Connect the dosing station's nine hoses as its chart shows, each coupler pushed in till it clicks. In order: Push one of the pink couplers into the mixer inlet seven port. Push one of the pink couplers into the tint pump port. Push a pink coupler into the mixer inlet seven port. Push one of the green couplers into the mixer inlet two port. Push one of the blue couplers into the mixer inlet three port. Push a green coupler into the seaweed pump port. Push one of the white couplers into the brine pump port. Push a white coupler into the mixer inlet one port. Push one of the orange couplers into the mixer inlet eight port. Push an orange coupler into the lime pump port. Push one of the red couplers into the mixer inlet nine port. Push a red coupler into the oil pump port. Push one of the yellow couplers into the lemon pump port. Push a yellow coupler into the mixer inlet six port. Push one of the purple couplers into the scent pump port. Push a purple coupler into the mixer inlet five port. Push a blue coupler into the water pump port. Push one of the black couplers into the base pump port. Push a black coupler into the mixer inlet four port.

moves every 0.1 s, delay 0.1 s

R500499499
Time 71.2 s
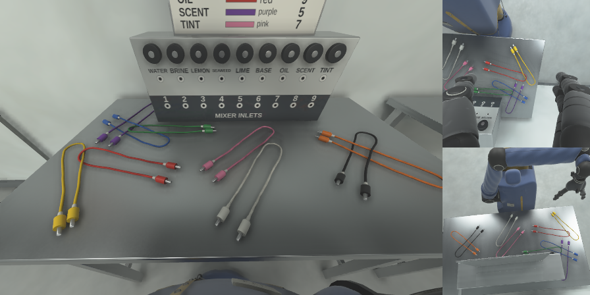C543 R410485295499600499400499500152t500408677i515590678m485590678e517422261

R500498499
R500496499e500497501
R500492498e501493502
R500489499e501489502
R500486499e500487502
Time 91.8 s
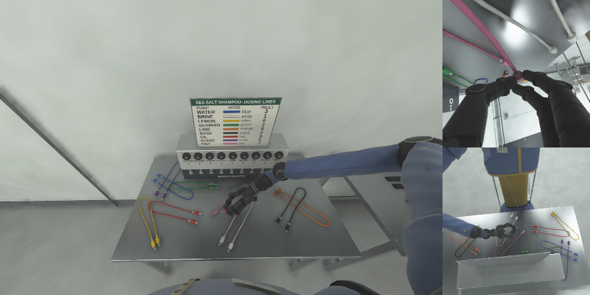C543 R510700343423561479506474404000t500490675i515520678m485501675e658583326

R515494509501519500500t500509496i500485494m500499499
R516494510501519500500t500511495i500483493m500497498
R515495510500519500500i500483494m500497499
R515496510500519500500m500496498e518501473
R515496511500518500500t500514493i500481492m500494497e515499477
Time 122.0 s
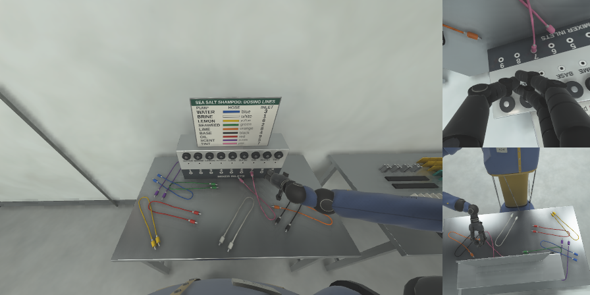C543 R574671375501562579406474521000t500496673i515506674m485503676e685589277

hold
R497500499t500515491i500493497m500487493
R492505502t500505495i500500499m500496497
R486513506501501500500t500488501i500511503m500513501
R478522511t500477503i500518504m500522503
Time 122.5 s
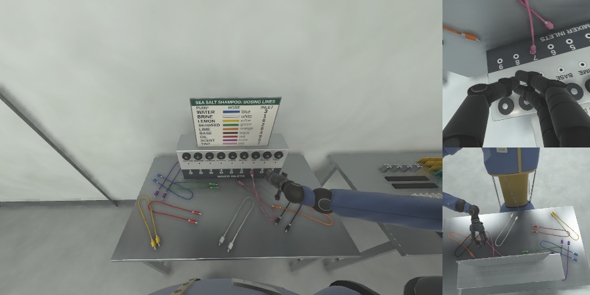C543 R572673377501562579406474521000t500495673i515507674m485504675e685590278

R473528515501501500500t500478504i500517504
R472531516i500510502m500514502
R472531515501502500500m500505500e472532529
R475530516t500499500
R479529518
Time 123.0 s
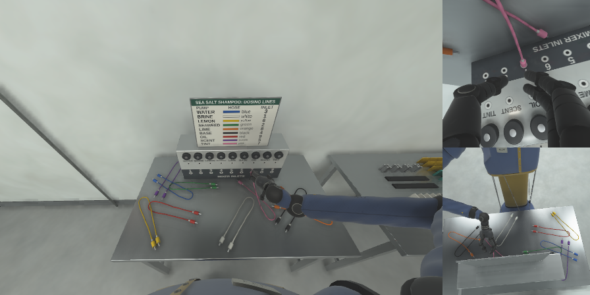C543 R558691386502561579406474523030t500472677i515525678m485526678e669611295

R487526518t500501500
R493521517501501500500
R497514512t500501500m500499500
R498508507t500501500
hold
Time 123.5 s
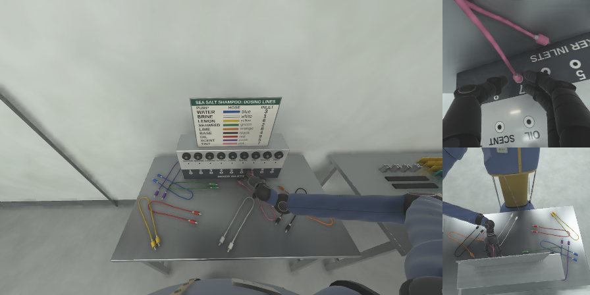C543 R555701394503560580407473524029t500473676i515525678m485525678e663618299

R499499499
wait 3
R499499499
hold
R498498498
hold
hold
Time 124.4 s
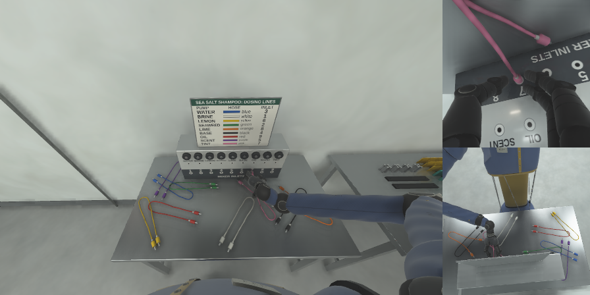C543 R555702395503560580407473524028t500474676i515525678m485525678e663618299

Ri500499500m500499500
R499499496t500502500i500498500m500498500
R499499492t500510497i500492498m500492498
R499499489t500501500i500498500m500499500
R499500488t500509497i500492498m500493498
R499500489t500498502i500500501m500500501
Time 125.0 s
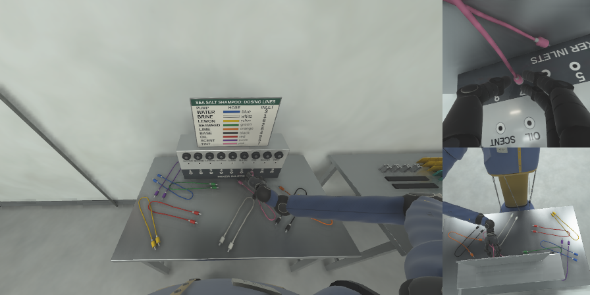C543 R555702392503560580407473524019t500479675i515520678m485520677e663619299

R498499492t500504499i500497499m500497499
R498499495t500496502i500503501m500502501
hold
hold
Rt500503500i500497500m500497500
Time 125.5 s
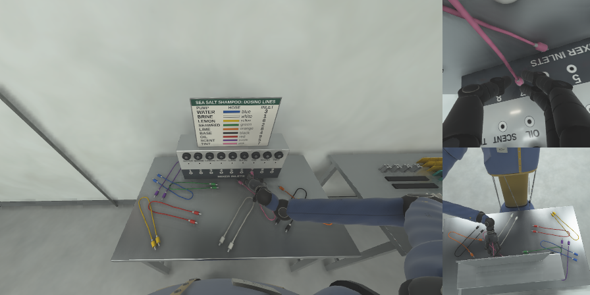C543 R554702389503560580407473524019t500478676i515520678m485520678e663619299

Rt500505500i500495500m500496500
hold
Rt500504500i500495500m500496500
Rt500505500i500495500m500496500
Ri500495500m500496500
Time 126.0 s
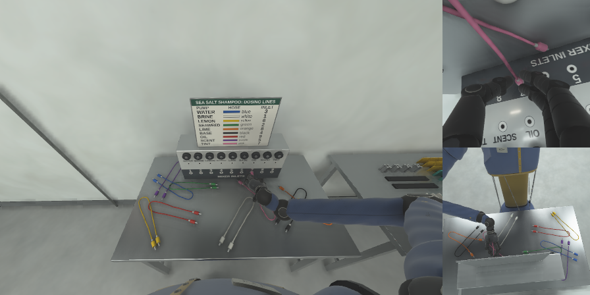C543 R554702389503560580407473524008t500484676i515514678m485515678e663619299

Rt500505500i500495500m500496500
Rt500505500i500495500m500496500
Rt500498500i500502500m500501500
Rm500502500
hold
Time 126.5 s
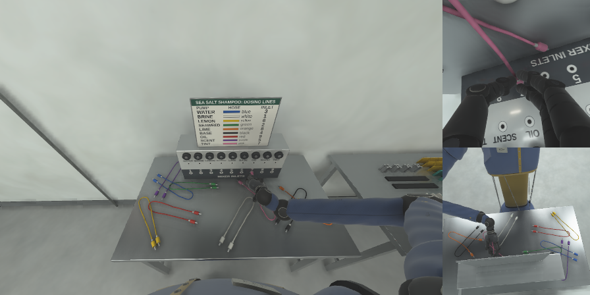C543 R554702389503560580407473524000t500488676i515510678m485511678e663619299

Rt500499500
Rt500504500i500496500m500496500
Rt500505500i500495500
Rt500505500i500495500m500496500
Rt500502499i500498499
Rt500510496i500492497m500492497
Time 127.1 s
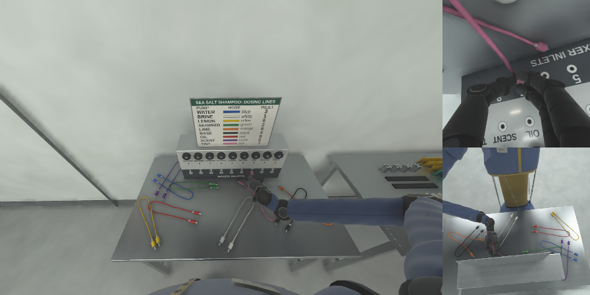C543 R554702389503560580407473524000t500490677i515508678m485509678e663619299

Rt500519490i500485493m500485493
Rt500524486i500480490m500481490
hold
Rt500520488m500483492
hold
R499499497m500484492
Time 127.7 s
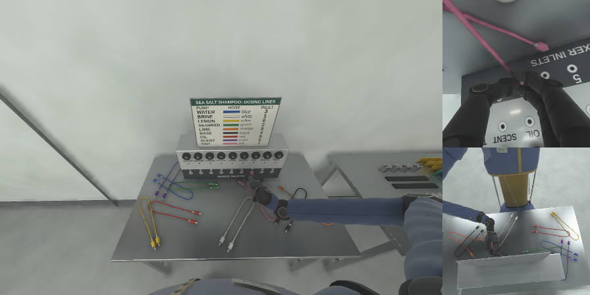C543 R555702390503560580407473524000t500497674i515504677m485504676e663619299

R499499496
R498498494e503496500
R498499492
R499498491t500519489
R499499491
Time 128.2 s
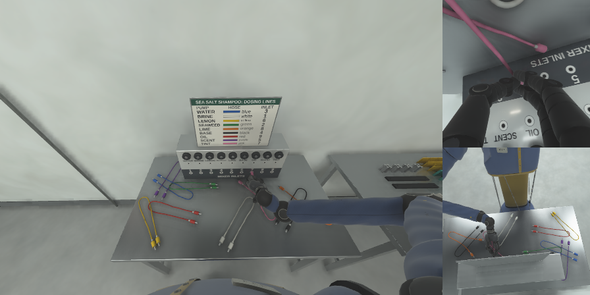C543 R555702388503560580407473524000t500497674i515503676m485505676e663618299

R499499491
R499499491
R499498490
R499498489
R498499490
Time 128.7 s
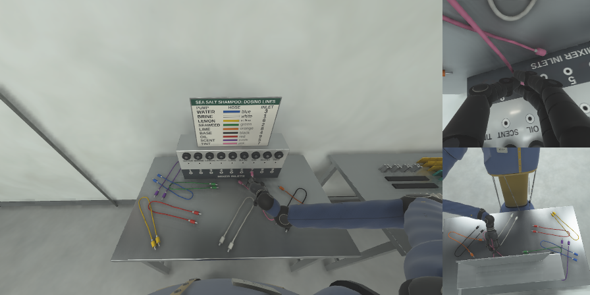C543 R555702383503560580407473524000t500497674i515503676m485505676e663619298

R498499492t500514492i500489494m500488494
Rt500508495i500494497m500493497
R499499497t500502498i500498499m500498499
Rt500496501i500503501m500502501
Rt500495501i500504501m500503501
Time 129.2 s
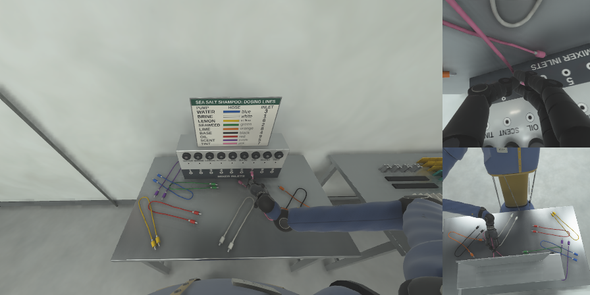C543 R555702381503560580407473524000t500495674i515504677m485505677e662620298

Ri500505501m500503501
Rt500492501i500508501m500507501
Rt500485501i500514501m500513501
Rt500482501i500518501m500516501
Rt500486501m500513500
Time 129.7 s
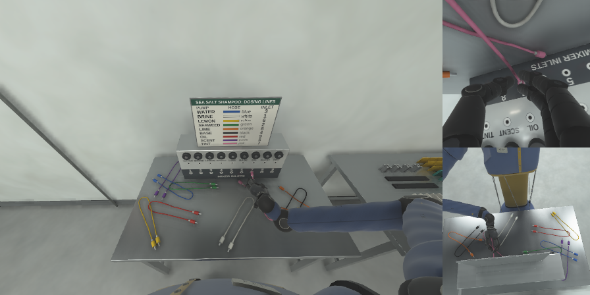C543 R555702381503560580407473524010t500482675i515515678m485515678e662621298

Rt500493501i500508500m500507500
R498498498500499499500t500498501i500502500
R498498498499497496500
R499497497498494494500t500501500
R499496496497491491500
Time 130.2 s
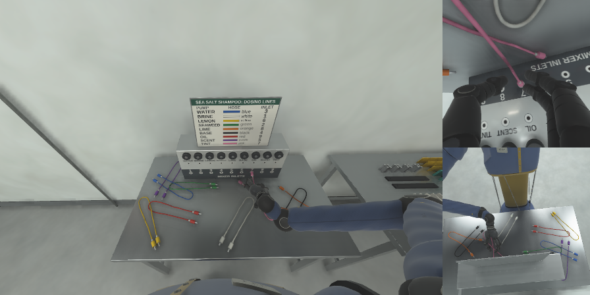C543 R554702381503561579405477521030t500472677i515526678m485525678e662620298

R499496496497489488500t500502500i500499500
R499497498497488486500t500501500e508482503
R499498501498488486500
R498499506499488487500
R498501509500489487500
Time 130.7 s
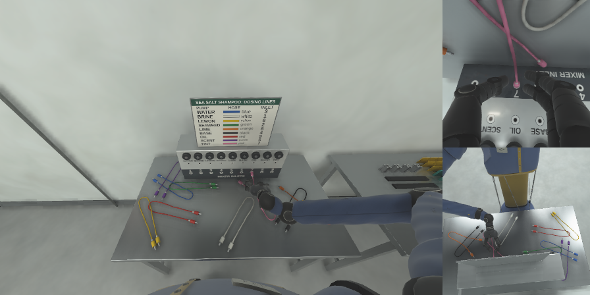C543 R555701381502564577400501501028t500474676i515525678m485525678e665613300

R499502511500490488500
R499503512501491490500
R499503512501492491500
R499503511502493492500
R499502512502493493500
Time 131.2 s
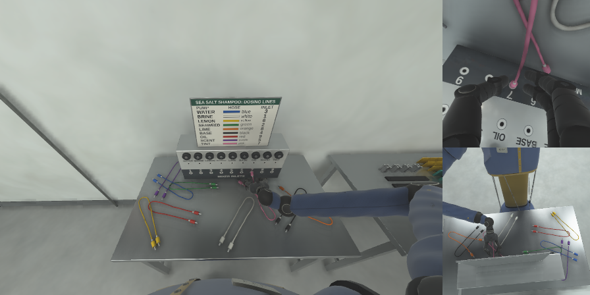C543 R555703389501562578404523483028t500474676i515525678m485525678e664610305

R499502511502494493500
R499502508502495495500
R499501505501497497500
R499499502501499498500
hold
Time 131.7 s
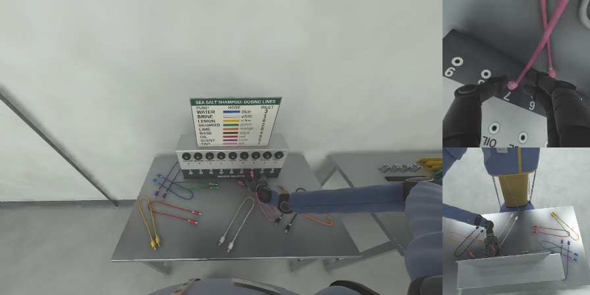C543 R555705393500560580408531477028t500474676i515525678m485525678e663609307

R499499499
R499499499500500500500
hold
R499498499
hold
R499499501
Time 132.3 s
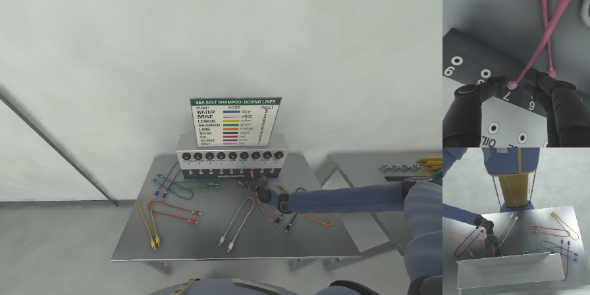C543 R555705393500560580408531477028t500474676i515525678m485525678e662609307

R499499503
R500499505
R500499507e501496501
R500499507
R499499506
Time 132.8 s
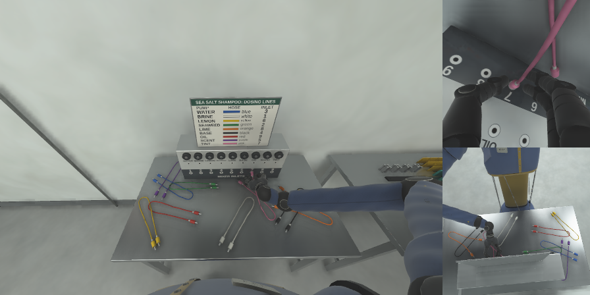C543 R555705396500560580408531477028t500474676i515525678m485525678e662608308

R499500504
R499499503
hold
hold
hold
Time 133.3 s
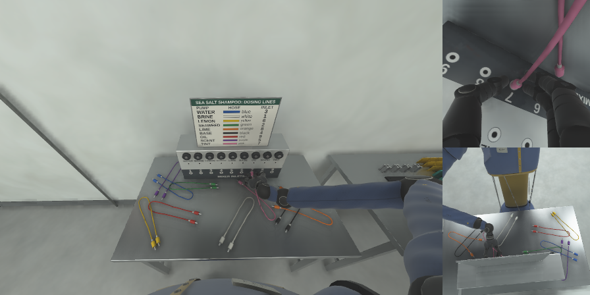C543 R555705399500560580408531477028t500474676i515525678m485525678e662608308

Rt500505500i500494500m500495500
hold
Ri500494500m500495500
Rt500505500i500494500m500495500
Ri500494500m500495500
Rt500505500i500494500m500495500
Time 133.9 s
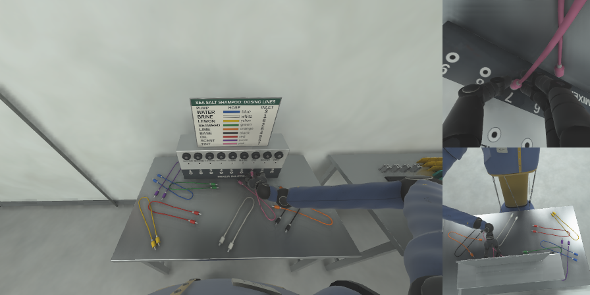C543 R555705399500560580408531477015t500480676i515517678m485519678e662608308

Rt500505500i500494500m500499500
Rt500499500i500494500
Rt500499500i500494500
Rt500510496i500494497m500491497
Rt500520492i500488494m500484494
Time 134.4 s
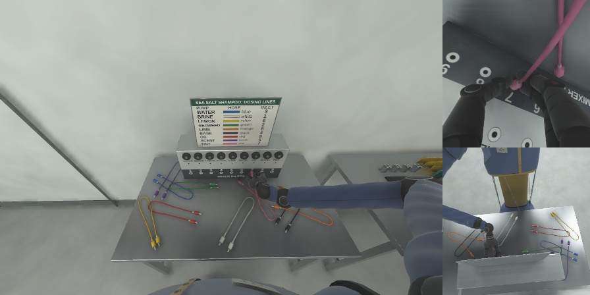C543 R555705399500560580408531477007t500483677i515507678m485517678e662608308

Rt500518493i500491495
Rt500512495i500497498m500488496
hold
Rt500513495i500497499m500487496
Rt500519491i500492496m500482493
Rt500523488i500489494m500479491
R498499497t500525487i500487493m500477490
R498499495
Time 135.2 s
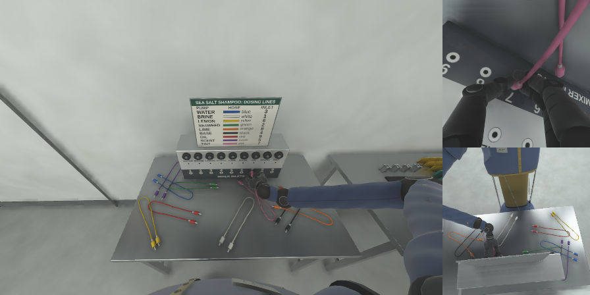C543 R555705399500560580408531477001t500486676i515502674m485517678e662608308

R498499493
R498499489i500490495
R498499486
R498499485
R499499486
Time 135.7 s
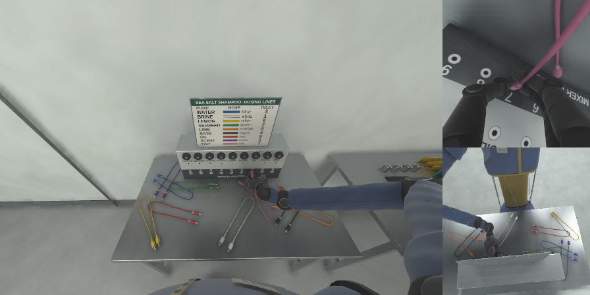C543 R555705396500560580408531477000t500486676i515501674m485517678e662609308

R499499487
R499499489
R499499492
R500499494
hold
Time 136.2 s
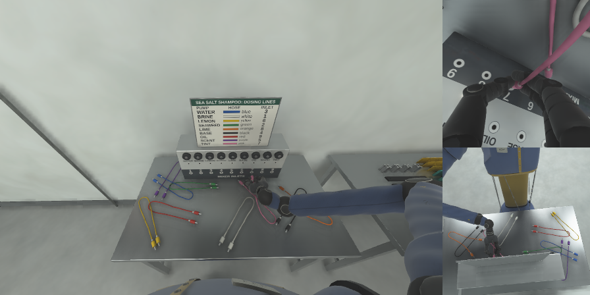C543 R555705390500560580408531477000t500487675i515500673m485518678e663609307

R499498498
hold
R498498498500499500500
R495497494499496500500
R491495488497492500500e511487494
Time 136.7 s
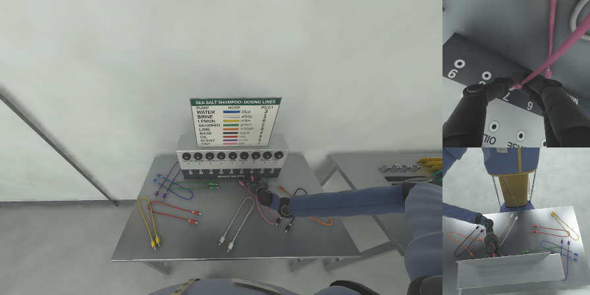C543 R555705390500560580408531476000t500487675i515500673m485518678e663609307

R486493482496487499500e515481492
R482492479494483499500e516478491
R479494479493482499500e514477494
R477497482493482499500e509479500
R476500484493481498500
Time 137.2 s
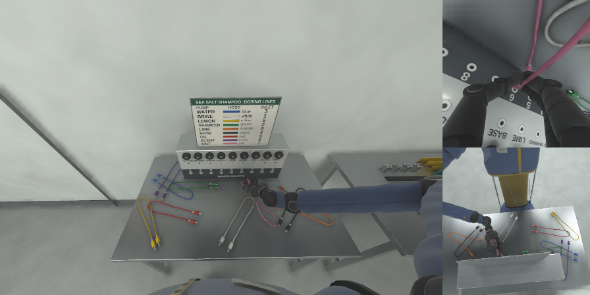C543 R545703381480567571419529450000t500487675i515500673m485518678e669600305

R476501486493481497500
R476502487493481497500
R475503489493481497500
R474504490493481496500e489487522
R473505491494481496500e485488526
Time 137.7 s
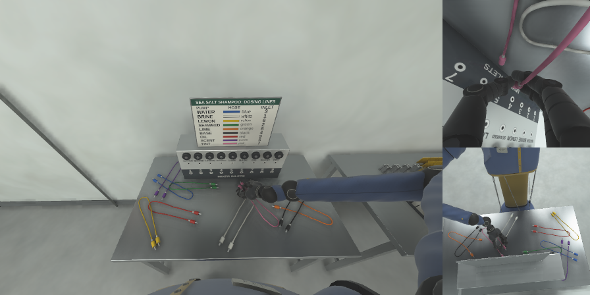C543 R533704374464575556439527425000t500487675i515500673m485518678e667595310

R473505491494481495500
R473506491494481495500
R473508493495482495500
R474512494496483495500
R478515497497487495500
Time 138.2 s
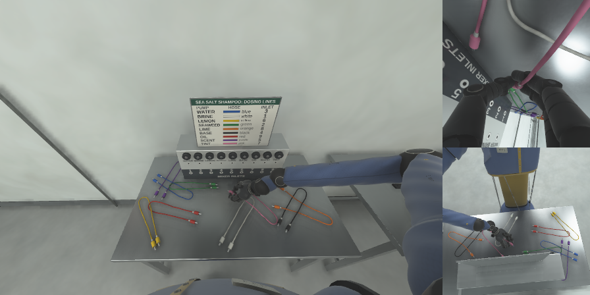C543 R519709369455582534470522407000t500487675i515500673m485518678e657592324

R484516500498491497500
R490513501499495498500
R495508501499497499500i500492496e491501507
R497503500t500514492i500500499m500484493
Rt500498498i500516503m500498497
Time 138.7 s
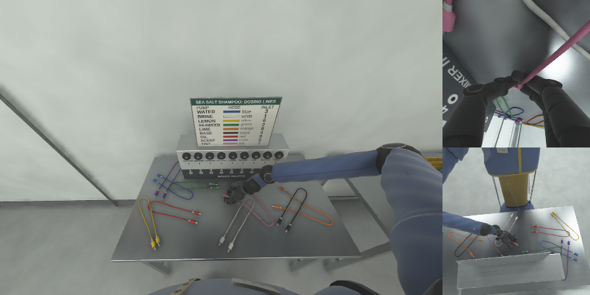C543 R512717369454585524486520403000t500487675i515500673m485518678e648594332

Rt500485501i500521504m500508499
Rt500483502i500521504m500509500
Rt500485502i500519502m500510501
Rt500494501i500518503m500505501
Rt500499500i500517502m500501500
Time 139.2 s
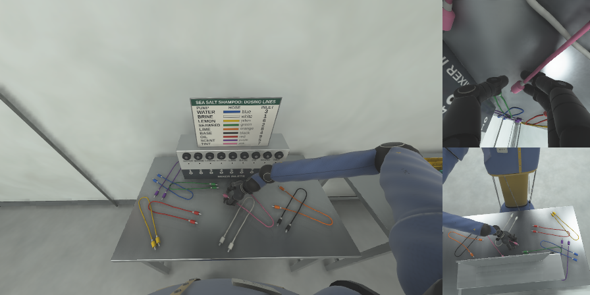C543 R512717369454586524487520403031t500470676i515521676m485528678e648593333

Rt500501500i500515503
R500497498i500515503
R500493498t500501500
R499486498i500510503
R500479497i500501501
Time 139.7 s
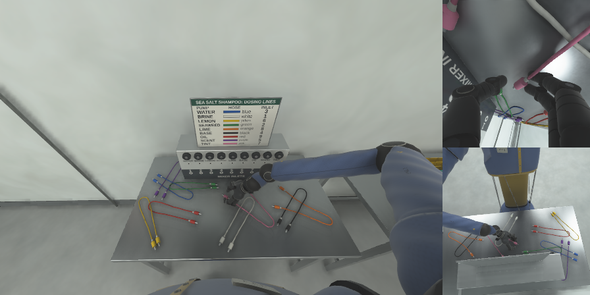C543 R512715369454586524487520403038t500470677i515535679m485528678e648592332

R502476497i500492499
R503476497i500490498
R503480497i500492499e507486498
R503485498
R501491499
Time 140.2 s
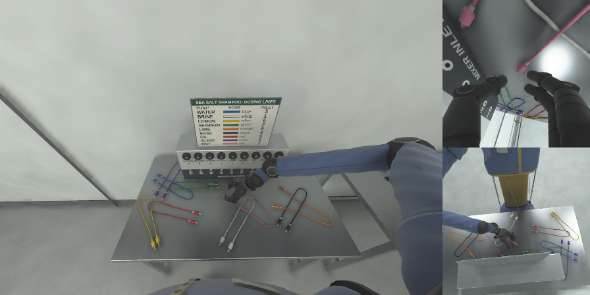C543 R513703368454585524486520403035t500471677i515529678m485528678e652585331

hold
hold
hold
R500498499499504501500t500502500i500498500m500499500
R502497501497508503500t500508498i500493498m500494499
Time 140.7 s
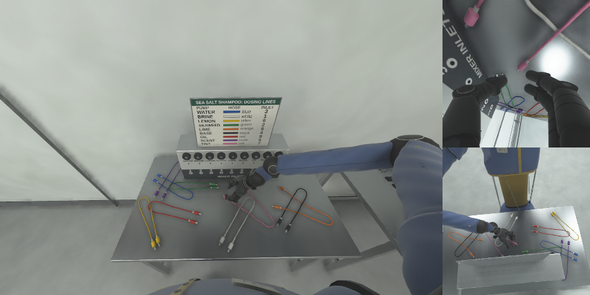C543 R514702368454585524484519403034t500471676i515528678m485528678e653585331

R506497505496512505500t500502500i500498500m500499500
R510497509495515506500t500508497i500493498m500493498
R513497511495516507500t500498501i500501501m500501501
R513497512496516508500t500498501m500500501
R514498511496516508500e515502482
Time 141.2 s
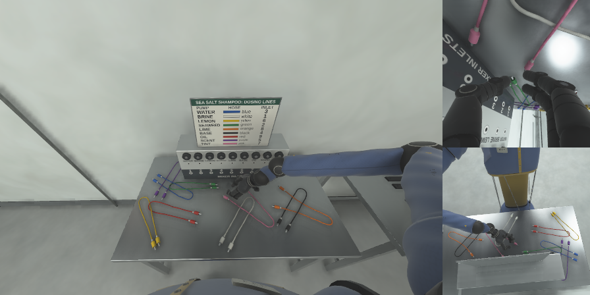C543 R519701373452583529460509409024t500476675i515523678m485524678e657587325

R514497511497516508500
R514497512498516509500
R514498512498516509500
R514497512499516509500
R513497511499516509500
